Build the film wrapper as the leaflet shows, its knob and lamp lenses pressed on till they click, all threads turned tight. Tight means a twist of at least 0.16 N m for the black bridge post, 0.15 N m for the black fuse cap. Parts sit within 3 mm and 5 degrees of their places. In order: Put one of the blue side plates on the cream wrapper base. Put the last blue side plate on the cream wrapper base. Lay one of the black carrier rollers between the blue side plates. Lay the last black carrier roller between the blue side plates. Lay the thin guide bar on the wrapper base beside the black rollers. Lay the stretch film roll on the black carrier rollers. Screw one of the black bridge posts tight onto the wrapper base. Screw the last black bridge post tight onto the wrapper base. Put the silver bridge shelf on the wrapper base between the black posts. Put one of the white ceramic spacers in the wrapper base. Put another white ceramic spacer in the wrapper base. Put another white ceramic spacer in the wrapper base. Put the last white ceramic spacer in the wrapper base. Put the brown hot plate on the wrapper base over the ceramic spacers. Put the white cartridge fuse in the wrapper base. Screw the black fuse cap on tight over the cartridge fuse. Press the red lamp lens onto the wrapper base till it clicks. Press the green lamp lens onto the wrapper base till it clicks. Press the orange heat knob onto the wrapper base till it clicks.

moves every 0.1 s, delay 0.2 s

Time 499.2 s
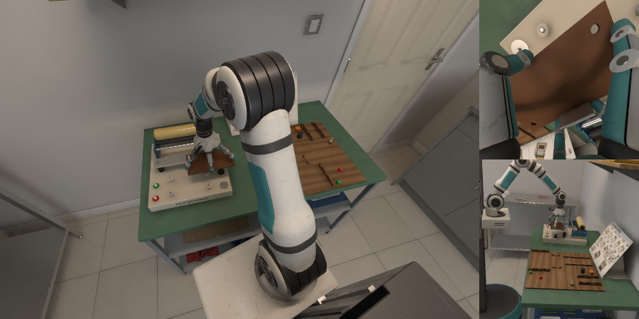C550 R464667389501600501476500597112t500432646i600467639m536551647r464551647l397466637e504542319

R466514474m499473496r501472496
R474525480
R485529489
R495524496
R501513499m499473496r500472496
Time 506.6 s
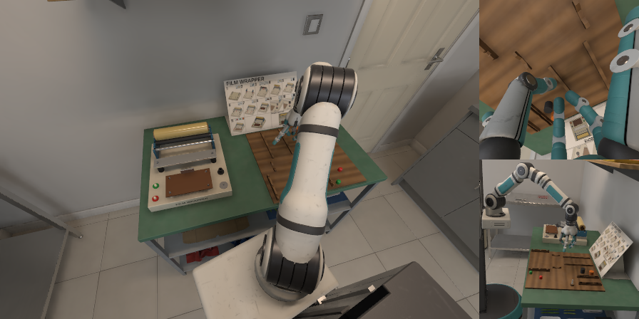C550 R566668429500600500473500596021t500481646i611464631m511515646r489515646l390464631e542557341

R533518513r500501500
R523516509
R512508504
hold
R499498499
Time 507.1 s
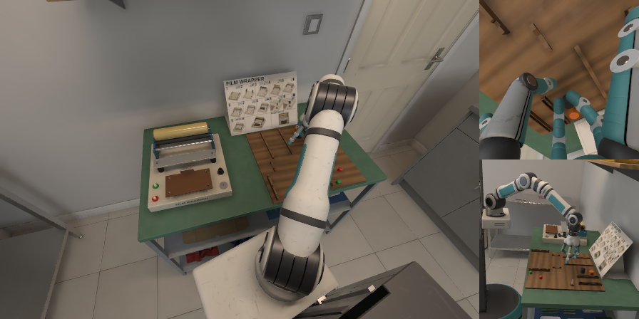C551 R583677436499600499473501596023t500481646i611464631m512515646r488516646l387463629e552571349

hold
hold
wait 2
R498498498
hold
hold
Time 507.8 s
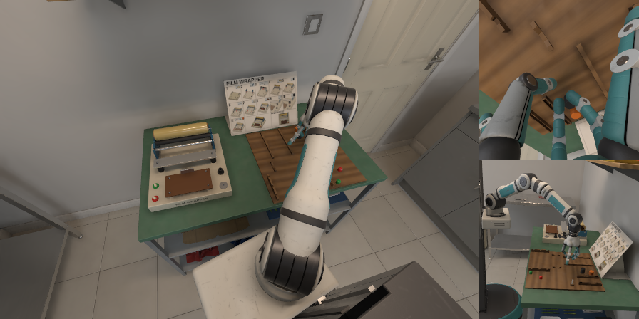C550 R584677437500600500473500596023t500481646i611464631m512515646r488516646l387463629e552572350

hold
B500498500
B498490500
B495478500
R502500499 B493466500
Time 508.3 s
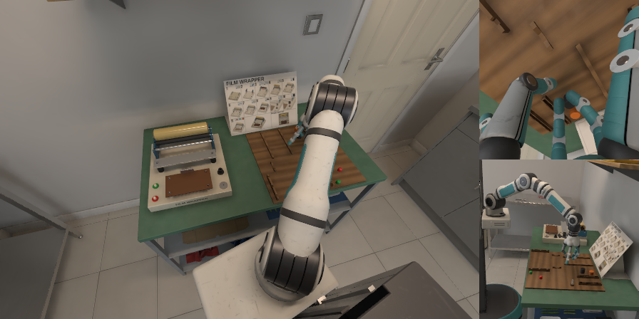C550 R584677437500600500473500596023t500481646i611464631m512515646r489516646l387463629e552571350

B491456500
B490450500
B489448500
B489450500
B490454500
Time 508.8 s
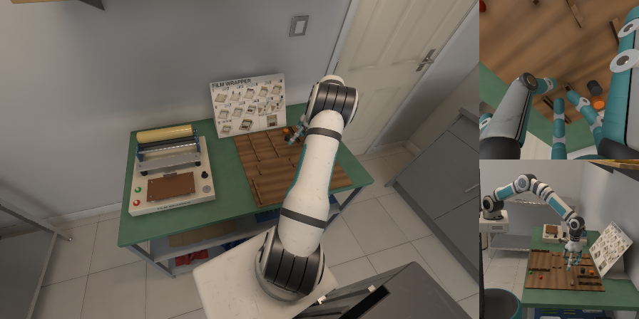C550 R583677436500600500473500596023t500481646i611464631m512515646r489516646l387463629e549571349

B492461499
B494471499
B497483500
hold
hold
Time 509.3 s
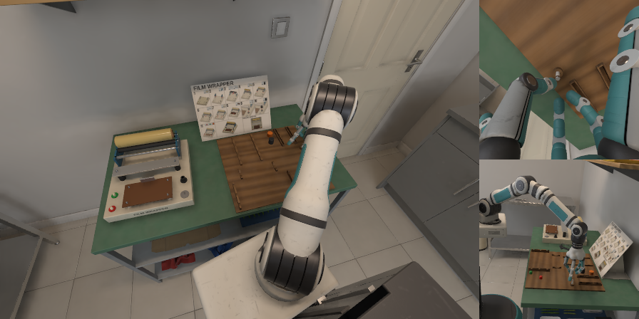C551 R582678436500600500473500596023t500481646i611464631m512515646r489516646l387463629e550571349

hold
hold
hold
hold
hold
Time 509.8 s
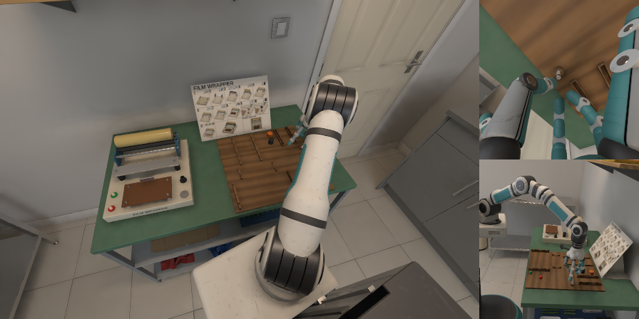C550 R583677436500600500473500596023t500481646i611464631m512515646r489516646l387463629e552571350

hold
R500506499
R500512500
R500510499
R499502499501499500500
hold
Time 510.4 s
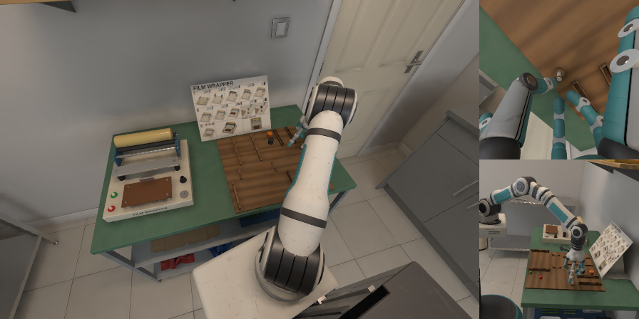C550 R583680437500600500473500596023t500481646i611464631m512515646r489516646l387463629e553573351

hold
R500507499
R500514499
R500518498
R500517499
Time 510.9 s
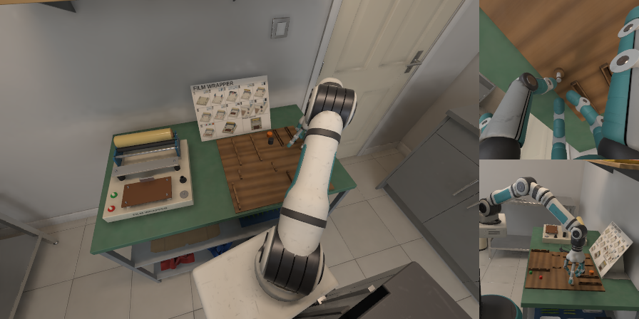C550 R583682437500600500472500596023t500481646i611464631m512515646r489516646l387463629e553573351

R500517499
R499514499
R499507498
hold
hold
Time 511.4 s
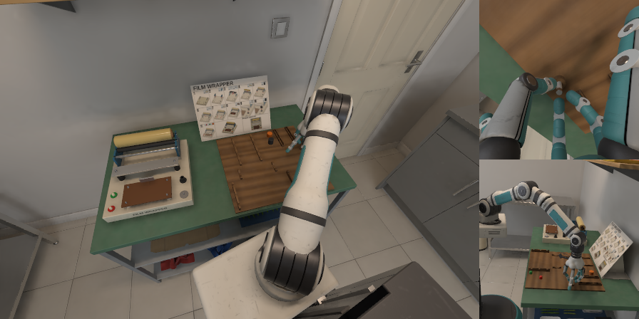C550 R583692437500600500472500596023t500481646i611464631m512515646r489516646l387463629e554578353

R500499499t500501500m499499500r501499500
Rt500505500m497497500r503496500
hold
Rt500505500m497496500r503496500
Rt500505500m497496500r503496500
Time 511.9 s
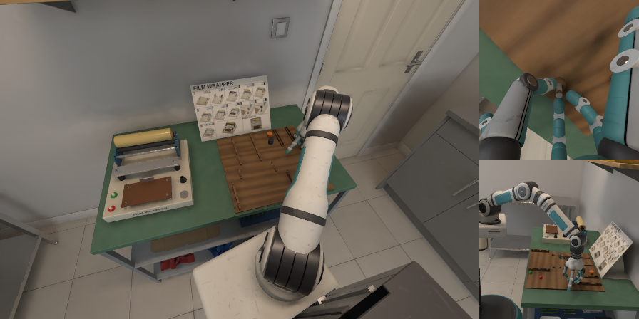C550 R583693437500600500472500596020t500482647i611464631m511515646r489515646l387463629e554579353

Rt500505500m497496500r503496500
Rt500505500m497496500r503496500
Rt500500499
Rt500503498i501500499m498497498r502497498l501500501
Rt500507496i499500501m496495496r504495496l503501503
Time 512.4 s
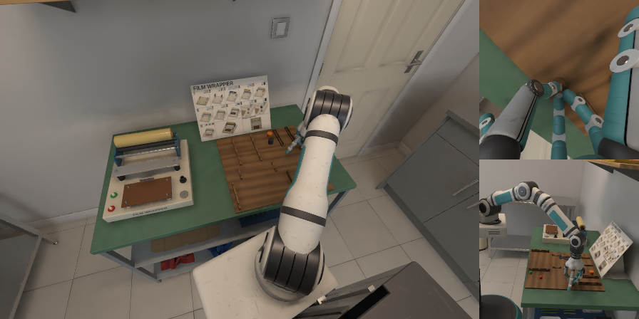C550 R583692437500600500472500596008t500489647i611464631m507510647r493510647l387463629e554579353

Rt500510494i495502504m495494495r505494495l507502506
Ri493502506l507503506
Ri494502505l506502505
Rt500508496i494502505m496494496l506502505
Rl506502505
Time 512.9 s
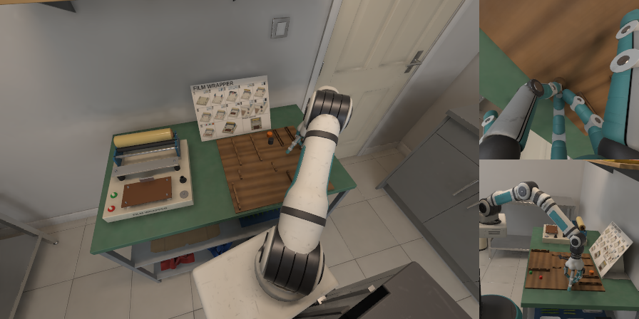C550 R583693437500600500472500596005t500490646i607465635m507509647r493509647l393465634e554579353

R499496499
R499486499
R497475498
R487471493
R475473489
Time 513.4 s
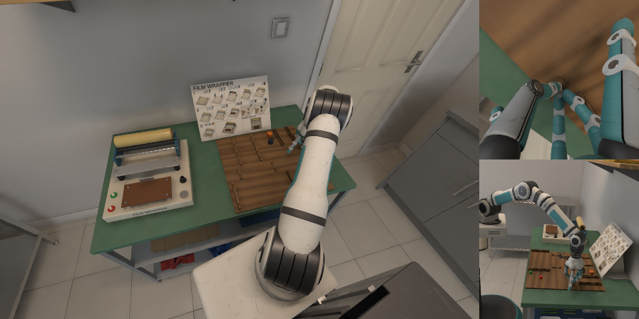C551 R583690437500600500472500596006t500490646i601467639m507509647r493509647l400468640e553577353

R462479484499501500500t500508495i499500501
R455485482
R451488480
R451489480
R451490480500501500500
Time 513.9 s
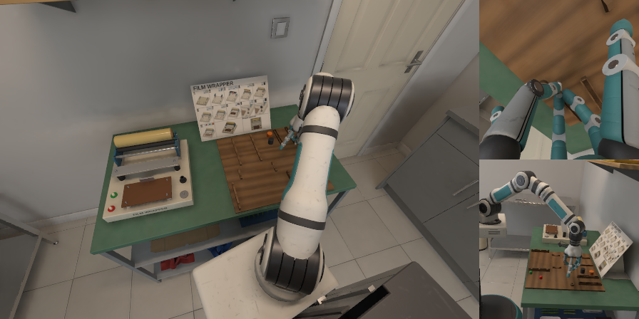C550 R569679431500600500473500596005t500490646i600468640m507509647r493509647l400468640e545564346

R451492479
R451494479
R451496479
R450498480
R450499480
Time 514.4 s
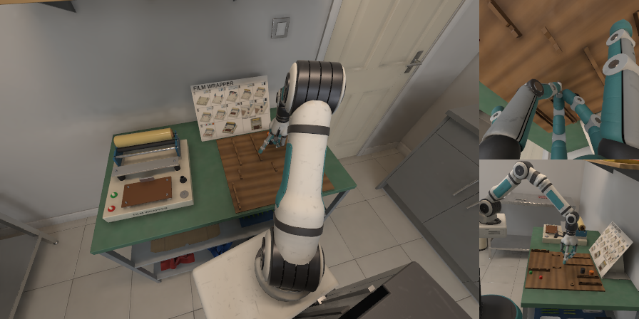C550 R542675421501600500474500596005t500490646i600468640m507509647r493509647l400468640e533552338

R451499480500501501500
R451499479
R451499479
R451499480
R451499480
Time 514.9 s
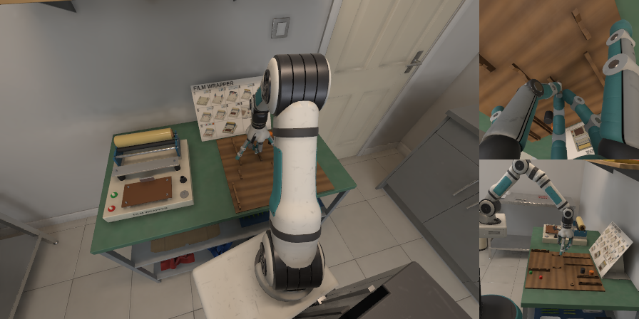C550 R516674410500600500475500597005t500490646i600468640m507509647r493509647l400468640e523547332

R451499480
R451499480500501500500
R452500480
R452499480
R452499480
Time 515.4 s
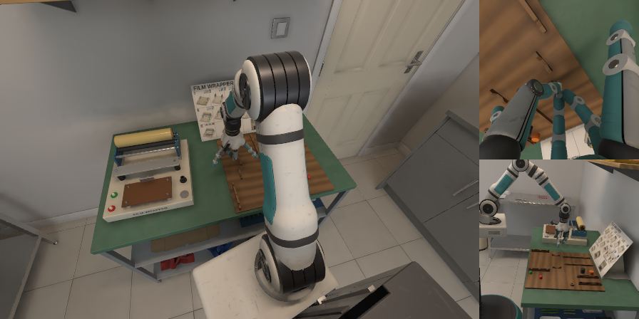C550 R489674400501600500475500597005t500490646i600468640m507509647r493509647l400468640e512545326

R451499480
R451499480499501501500
R452499480
R452499480
R453499481
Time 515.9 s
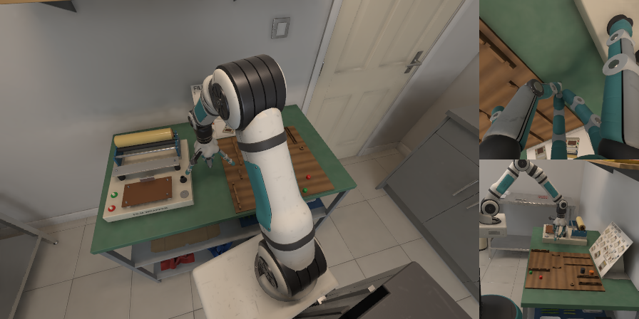C550 R463674389501600500476500597005t500490646i600468640m507509647r493509647l400468640e502545323

R455500481
R463499485
R473498489500501501500
R487499494
hold
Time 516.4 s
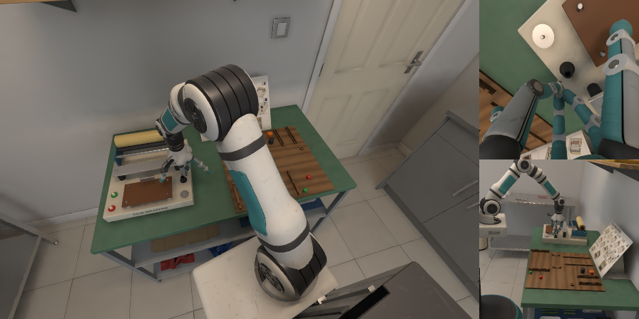C550 R439674380501600500476500597005t500490646i600468640m507509647r493509647l400468640e492548320

hold
hold
hold
hold
R503499500
